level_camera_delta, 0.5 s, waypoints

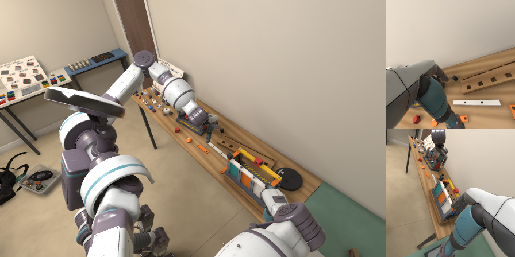R 183 721 295, 0 100 0, 13 0 99, 119, tips 21 -14 152, 30 130 154, 6 130 154. L 25 862 868, -2 100 4, -44 3 -90, 78, tips 22 9 153, 22 -125 154, 8 -54 93. Camera 1065, -7 68 73, 99 11 0

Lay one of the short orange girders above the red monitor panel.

R500500500500500500500t500500500i500500500m500500500 L558519397499536499500t500501500i500500500m500500500
